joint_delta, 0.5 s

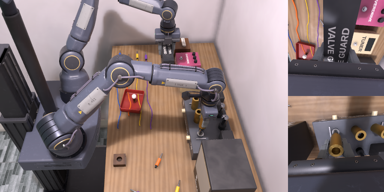R joints -31 60 -52 50 23 84 -5, 621 -139 163, -1 1 -100, -1 100 1, 31. L joints 13 27 23 82 -31 78 -73, 504 254 192, 0 0 -100, 100 1 0, 49. Torso joints 510. Base. Camera 375 -789 1050, 1 66 -75, 100 -3 -1

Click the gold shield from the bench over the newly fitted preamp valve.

R502514511539503449493469 L500500500499500501500490 B500500500
